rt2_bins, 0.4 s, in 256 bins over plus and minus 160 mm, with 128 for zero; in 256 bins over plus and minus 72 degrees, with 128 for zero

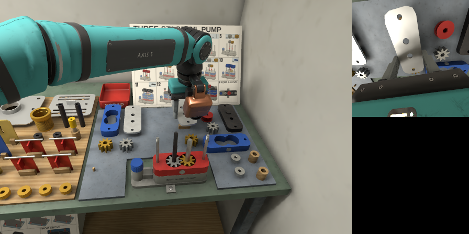R 781 41 65, 0 0 -100, 87 -49 0, 55. Camera 337 -333 512, 57 53 -63, 71 -70 5

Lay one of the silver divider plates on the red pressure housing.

0 82 79 179 128 128 192 152
